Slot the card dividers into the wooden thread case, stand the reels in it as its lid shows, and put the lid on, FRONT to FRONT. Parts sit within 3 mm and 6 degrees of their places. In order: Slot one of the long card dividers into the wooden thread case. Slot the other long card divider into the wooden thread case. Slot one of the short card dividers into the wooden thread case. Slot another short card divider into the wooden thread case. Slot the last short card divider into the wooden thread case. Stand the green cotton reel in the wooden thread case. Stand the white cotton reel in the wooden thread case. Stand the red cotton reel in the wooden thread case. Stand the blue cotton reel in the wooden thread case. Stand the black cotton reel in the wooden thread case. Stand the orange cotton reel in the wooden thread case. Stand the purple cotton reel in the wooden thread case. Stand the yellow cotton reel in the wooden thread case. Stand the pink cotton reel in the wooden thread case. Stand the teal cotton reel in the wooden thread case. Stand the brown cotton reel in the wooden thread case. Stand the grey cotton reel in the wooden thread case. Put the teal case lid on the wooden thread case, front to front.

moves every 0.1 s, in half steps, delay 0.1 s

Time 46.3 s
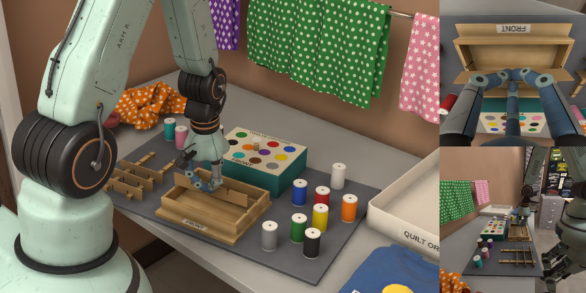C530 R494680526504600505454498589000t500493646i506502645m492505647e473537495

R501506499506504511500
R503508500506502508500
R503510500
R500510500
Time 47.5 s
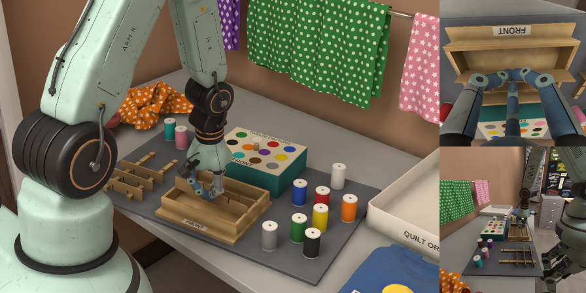C530 R494685526500600508456493589000t500493646i506502645m492505647e477540498

R497512503497500494500
R499512501
R500510500
R500510500
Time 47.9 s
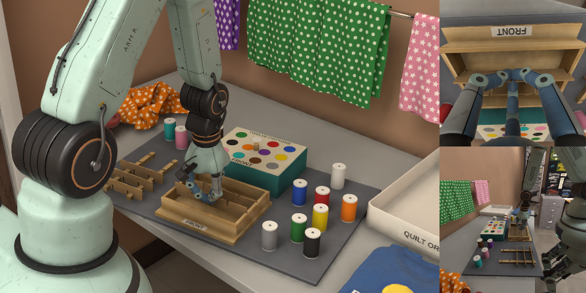C530 R494688527502600506456496590000t500493646i506502645m492505647e478542501

R500510500
R500512500
R500510500
hold
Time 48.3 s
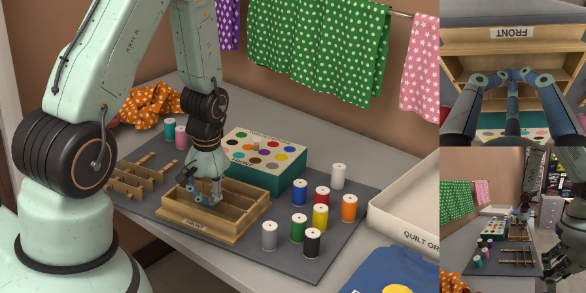C530 R494690527502600506456496590000t500493646i506502645m492505647e479544502

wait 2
Rt500506497i492496496m509494495
Rt500501500i499500500m501500500
Rt500498500i502501500m498501500
Rt500496500i503502500m497502500
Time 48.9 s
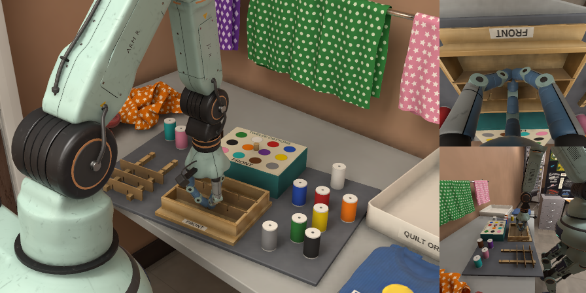C530 R494690527502600506456496590002t500492647i507502646m490506648e479544502

Rt500494500i505503500m496502499
Rt500494500i505504501m496502499
hold
Ri503503501m499501500
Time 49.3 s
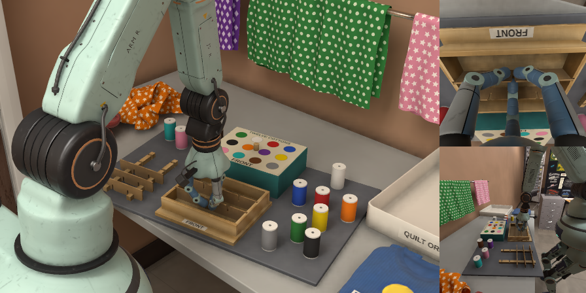C530 R494690527502600506456496590013t500485646i512506646m487508646e479544502

hold
hold
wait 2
R500480500
R494460503500502500500t500495500i504503500m496502500
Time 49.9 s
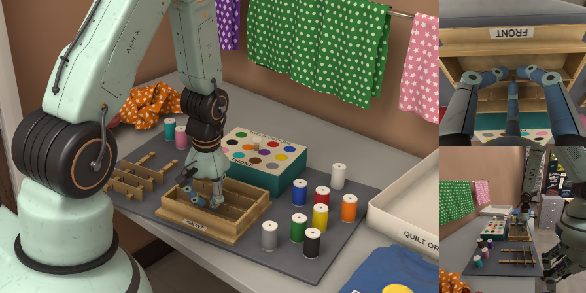C530 R494690527502600506456496590016t500484646i514508647m486509647e478543501

R472454525499512501500
R446464551499528504500
R432478566499542504500i502501500
R427490569499552504500
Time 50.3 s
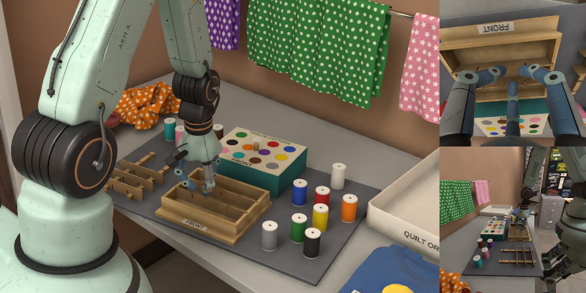C530 R486681534502600505469496595025t500480646i517510647m483510647e469538501

R428496567499558504500
R430500566497562506500
R432500566497562506500
R431502567499560504500
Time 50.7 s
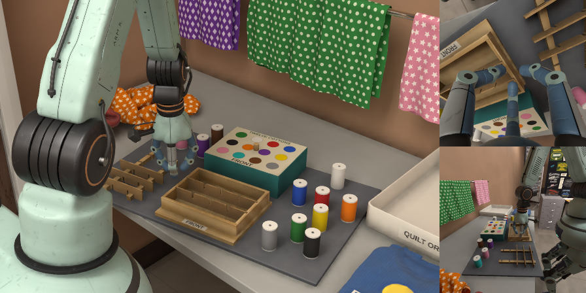C530 R470680548502600502512498599025t500479646i518510647m482511647e461541508

R428504567499556504500
R432508563499548504500
R446512551500536503500
R466516531499520501500
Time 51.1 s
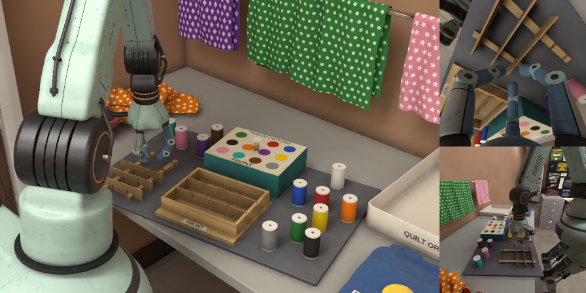C530 R455681562500600500549500587025t500479646i518510647m482511647e454546516

R485512513500510500500
R496504504
R500500500501500501500
hold
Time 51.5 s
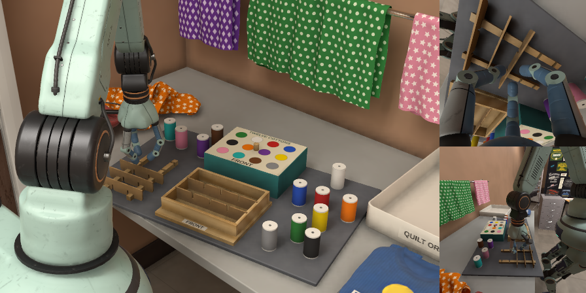C530 R452683565500600500555500584025t500479646i518510647m482511647e453547518

hold
R500514503500498500500
R497528506500496500500
R497534503500496500500
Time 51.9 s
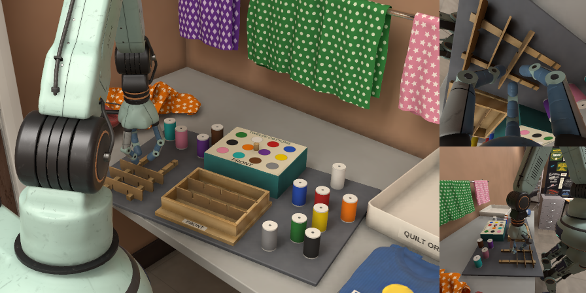C530 R452685565500600500554500584025t500479646i518510647m482511647e453549520

R499530501t500504500i496497500m504497500
R500520500
R500512500t500504500i495497500m504497500
R500508500t500504501i495497500m505497500
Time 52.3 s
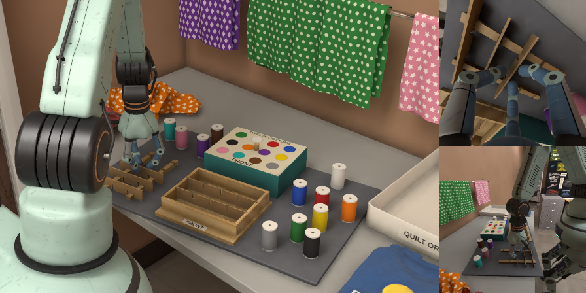C530 R452691566500600500553500585019t500483646i515508647m485508647e453553523

Rt500504500i495497500m505498500
Rt500505500i495497500m505498500
Rt500506500i495497500m505497500
Rt500505500i495497500m505497500
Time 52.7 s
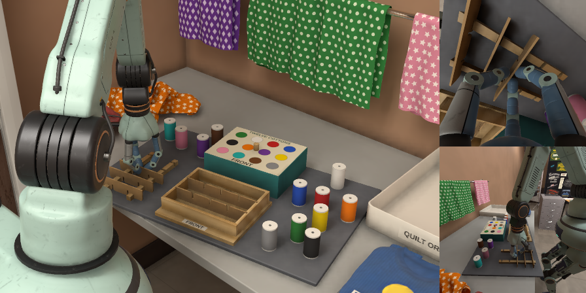C530 R452692566500600500553500585008t500487647i510505647m490506647e453553523

Rt500500499i494497500m505497500
Rt500503498i496497497m504497497
Rt500508496i490494493m509494494
Rt500514493i486491489m514491489
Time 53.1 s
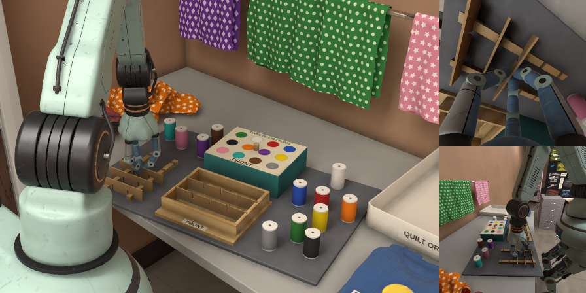C530 R452692566500600500553500585003t500488647i507504648m493504647e453553523

Rt500515493i484490489m516491489
R500498500
R500480500i485490489
R503460497499498499500
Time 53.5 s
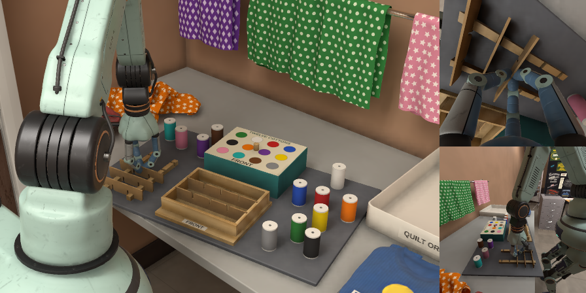C530 R452691566500600500553500585000t500491646i506504646m494504646e453552522

R516444488499484499500
R530442476499468499500
R540454468499456499500
R542472465499446499500
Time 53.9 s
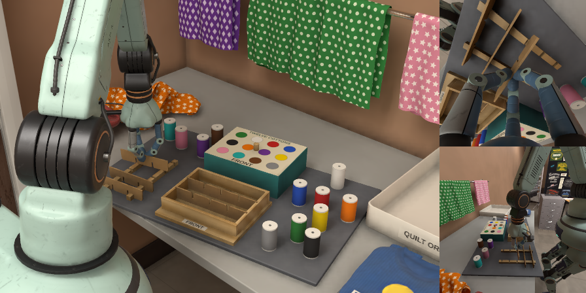C530 R456679562501600499538500592000t500491646i506504646m494504646e455543513

R542484468499442499500
R541492470497442497500
R540496468497440497500
R538498470496440499500
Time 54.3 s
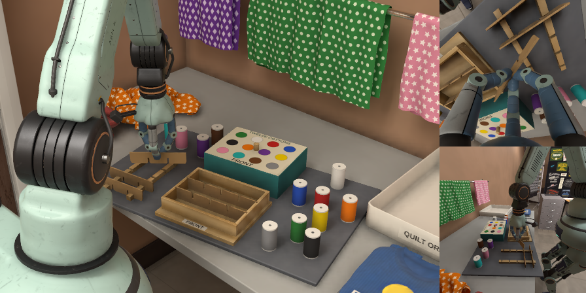C530 R465676555502600499496501600000t500491646i506504646m494504646e459540508

R538498470496442499500
R538500470497442500500
R538502470497442500500
R541502467497440497500
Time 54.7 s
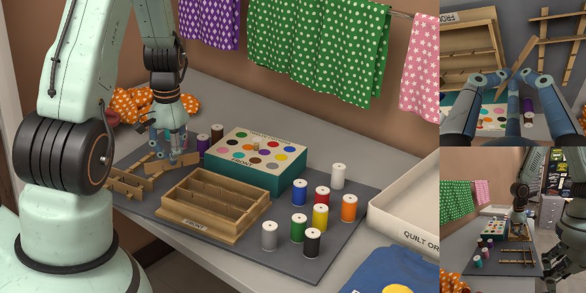C530 R474676548502600498454503589000t500491646i506504646m494504646e463539505

R544504467497440497500
R545506465497444500500
R540512468497454500500
R530514476497468497500
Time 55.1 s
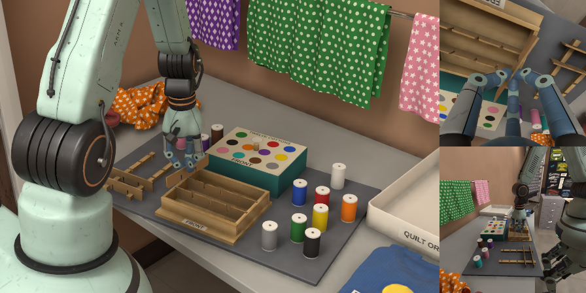C530 R483677541503600497421504561000t500491646i506504646m494504646e467539503

R516510485497484497500
hold
hold
R499500501500500500500
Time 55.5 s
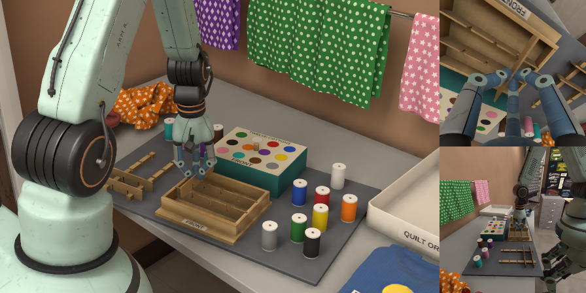C530 R486679538504600496415506552000t500491646i506504646m494504646e468539503

hold
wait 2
R503504500
R506508500500502500500
R503510500
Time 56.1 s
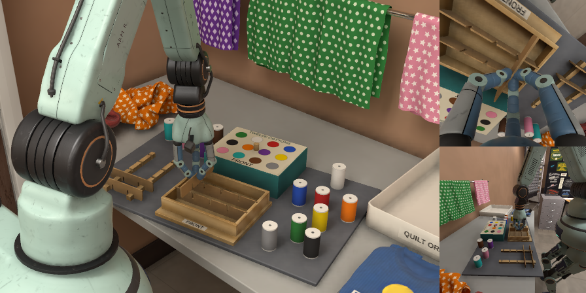C530 R487680538504600496415506552000t500491646i506504646m494504646e469540503

R500512500
R500512500
R500510500
R500510500
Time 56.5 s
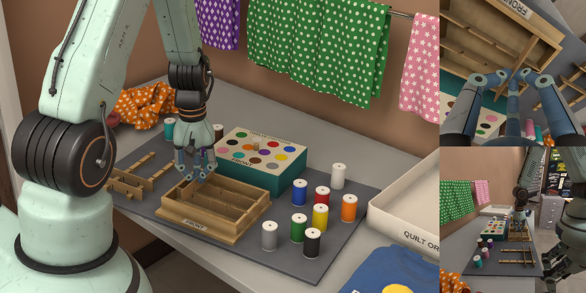C530 R487682538504600496415506553000t500491646i506504646m494504646e470541505

R500510500
R500512500
R500512500
R500510500
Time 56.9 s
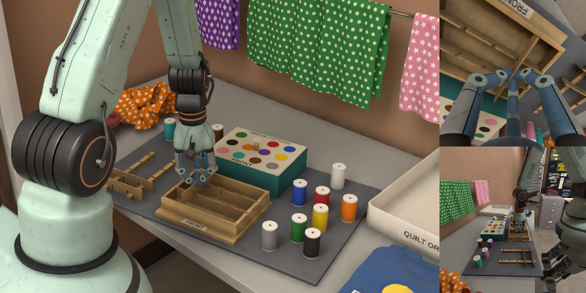C530 R487684538504600496415506553000t500491646i506504646m494504646e471543507

R500510500
R500512500
R500512500
R500510500
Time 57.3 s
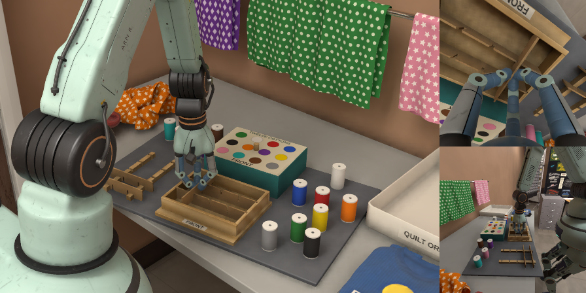C530 R487687538504600496415506553000t500491646i506504646m494504646e471545508

R500510500
hold
hold
hold
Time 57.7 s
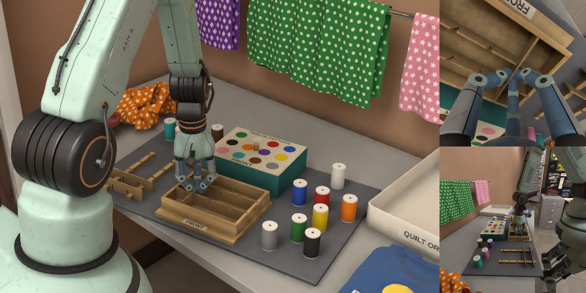C530 R487688538504600496415506553000t500491646i506504646m494504646e472545509

R500498500t500507497i492495495m508495495
R500496500t500499500i499500500m501500500
R500496500t500498500i502501500m498501500
R500496500t500496500i504502500m496502500
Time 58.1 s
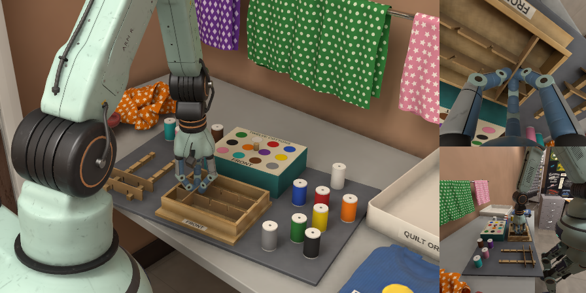C530 R487688538504600496415506553003t500489647i507505647m493505647e472545509

Rt500494499i506503499m494503499
Ri506502500m494502500
Rt500498500
hold
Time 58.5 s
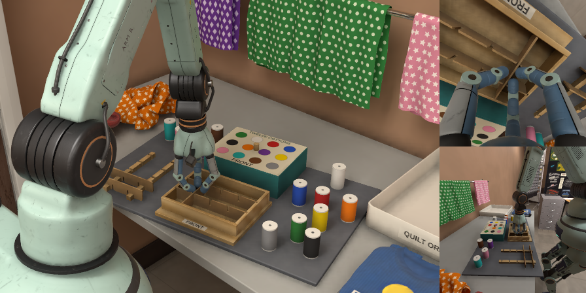C530 R487688538504600496415506553014t500483646i511507646m487508646e472545509

R499496501i503501500
R496478502i503501501
R489462503500506500500t500495500i507503500m495503500
R465466514501528501500i505503500
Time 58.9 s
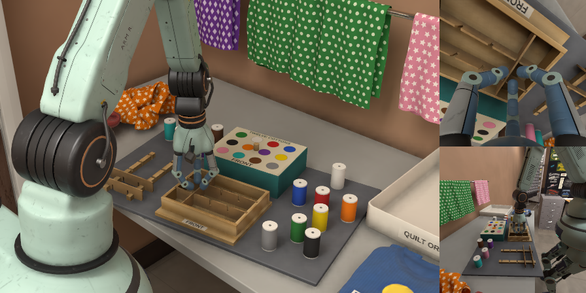C530 R486683539504600496416506555017t500483647i515508647m486508646e470542506

R443480527503550500500
R438490530503560500500i501501500
R443496527504562501500
R450500522504566501500
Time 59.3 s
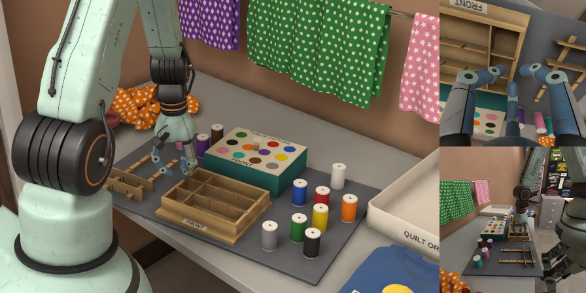C530 R474680545504600497445504583026t500479647i518511646m482511646e463540507

R453500522503566503500
R456500522503564503500
R454500521504564501500
R453500519503564503500
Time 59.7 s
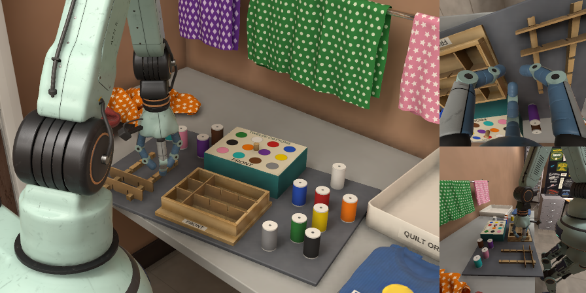C530 R464680549502600498491502600026t500479647i518511646m482511646e458541509

R450502522503566503500
R447504525503566503500
R447506525503562503500
R453512522501550501500
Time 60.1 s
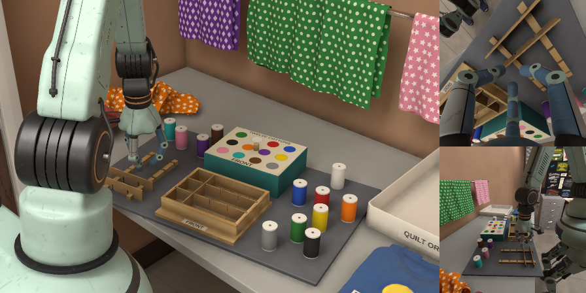C530 R452681554501600499538500592026t500479647i518511646m482511646e453542512

R460516518501536501500
R476512511500520503500
hold
hold
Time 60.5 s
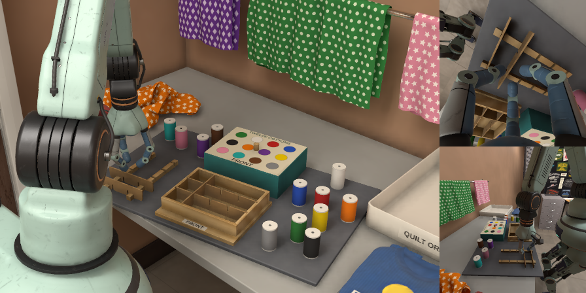C530 R447683557500600499554501584026t500479647i518511646m482511646e450544515

hold
R500514500
R499528501501498499500
R500532503
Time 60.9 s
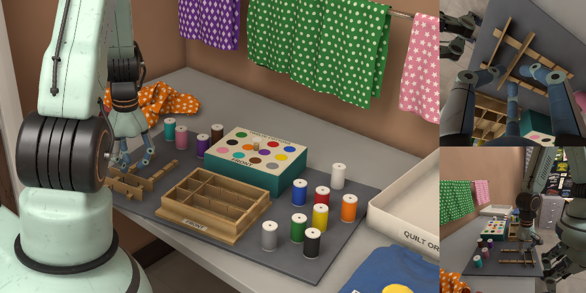C530 R447686557500600500553500585026t500479647i518511646m482511646e450546517

R499528501t500505500i496498500m504498500
R500522500
R500514500t500505500i496498500m504498500
R500508500t500505500i496498500m504497500
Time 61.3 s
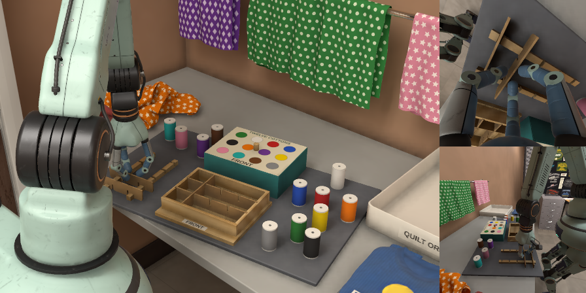C530 R447691557500600500553500585018t500484647i515509646m485509646e450549520

R500504500t500505500i496498500m504497500
Rt500505500i496497500m504497500
Rt500505500i496497500m504498500
Rt500505500i496497500m504498500
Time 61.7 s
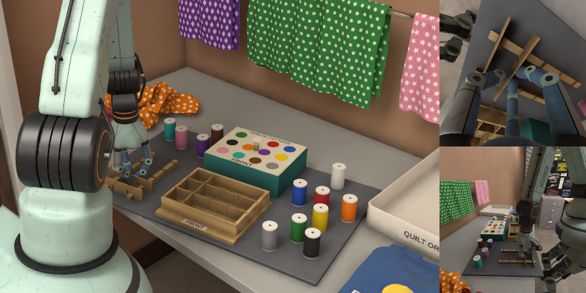C530 R447692557500600500553500585008t500489647i511506647m489506647e451550521

Rt500500499i496497500m505497500
Ri495497499m500500499
Ri494496499m499500499
Rt500504498i497498498m504497498
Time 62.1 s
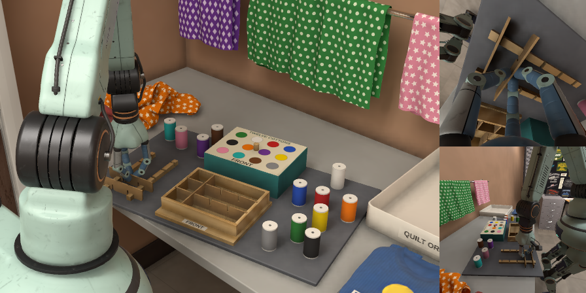C530 R447691557500600500553500585005t500488647i507505647m491506646e451550521

Rt500510496i492494494m510493495
R500496500t500514494i487491490m516490491
R500480500t500514493i485490489m516490490
R504460498500498500500
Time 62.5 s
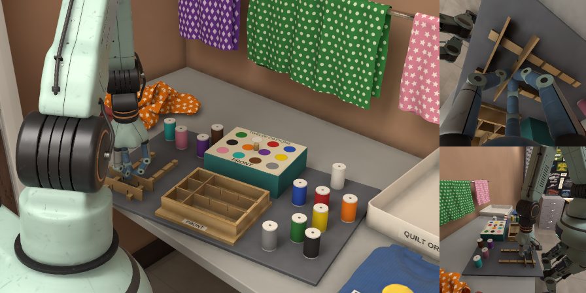C530 R447690557500600500553500585000t500490646i506504646m494504646e450549519

R522442488499484499500
R544438478499470499500
R558452472499456499500
R565472467499446499500
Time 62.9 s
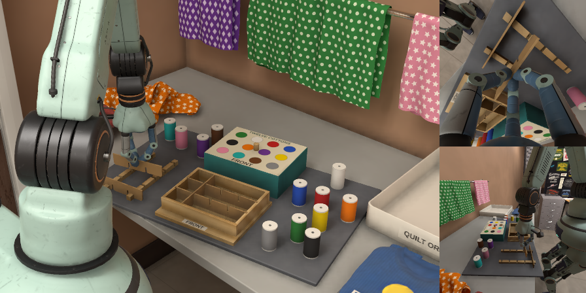C530 R455678553501600500534500594000t500490646i506504646m494504646e454540509

R562488470497442497500
R559494470496438499500
R557498473496438499500
R557500473499440499500
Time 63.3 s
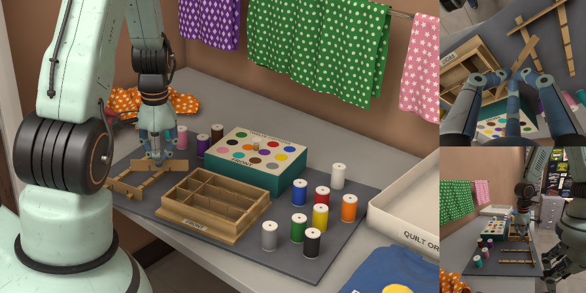C530 R468676547501600499490502599000t500490646i506504646m494504646e460538505

R555500472499440499500
R555500472497440497500
R558500472497438497500
R561502472499438499500
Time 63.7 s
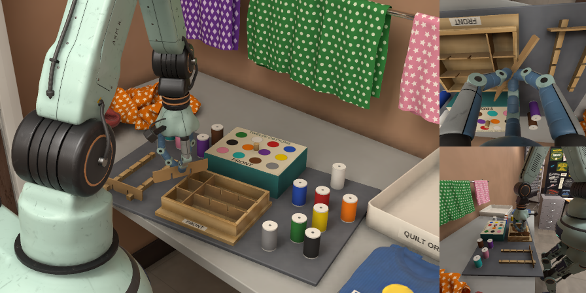C530 R480676541502600498447503585000t500490646i506504646m494504646e465537501

R565504467497442500500
R566506466496444499500
R555512472497456497500
R539516481497472497500
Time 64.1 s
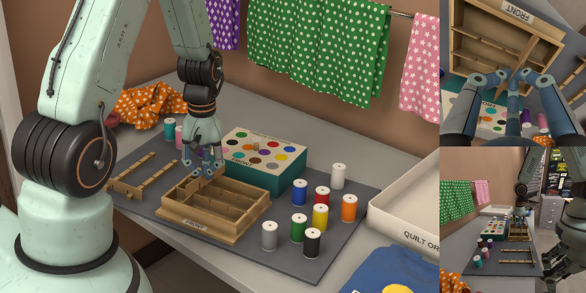C530 R494678534503600498418503558000t500490646i506504646m494504646e472538499

R519512491499486499500
hold
hold
hold
